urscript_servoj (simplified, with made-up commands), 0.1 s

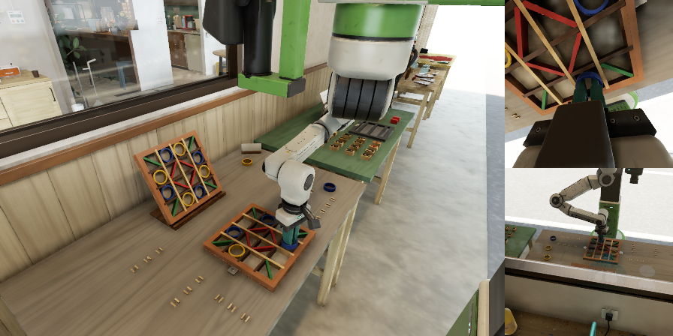R joints 72 69 -142 143 -144 81 -80, 437 10 41, 0 0 -100, -25 -97 0, 11. Torso joints 526. Base. Camera 175 571 650, 51 -70 -51, -80 -60 2
servoj([1.2565, 1.2083, -2.4728, 2.4964, -2.5136, 1.4123, -1.3929])
rq_move(224)
set_torso([0.526])
set_base([0.000, 0.000, 0.0000])

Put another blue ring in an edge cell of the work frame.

servoj([1.2551, 1.2038, -2.4835, 2.4846, -2.5233, 1.4031, -1.3933])
rq_move(217)
